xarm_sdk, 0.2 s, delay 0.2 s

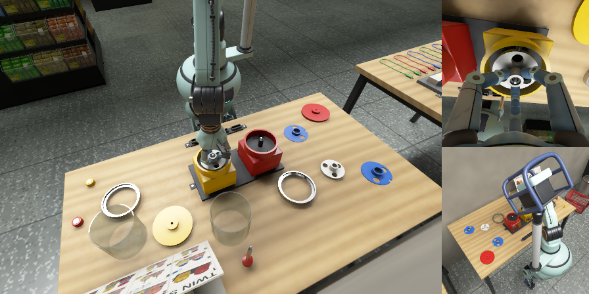R 440 -185 139, -6 0 -100, -40 -92 2, 22, tips 0 -19 145, 17 9 145, -16 9 145. Base. Camera 877 -322 718, -61 24 -76, 39 92 -3
arm.set_servo_cartesian([440.2, -185.0, 139.2, 178.7, 3.4, -23.5])
arm.set_gripper_position(130)
arm.move_thumb(0.0, -18.9, 145.4)
arm.move_index(16.8, 8.8, 145.2)
arm.move_middle(-16.4, 9.1, 145.2)
base.move(0.0, 0.0, 0.0)

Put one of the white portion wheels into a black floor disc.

arm.set_servo_cartesian([440.0, -185.0, 132.9, 178.5, 3.3, -23.5])
arm.set_gripper_position(141)
arm.move_thumb(0.0, -21.1, 145.4)
arm.move_index(18.9, 9.5, 145.3)
arm.move_middle(-18.3, 10.2, 145.3)
base.move(-0.2, -0.2, 0.0)
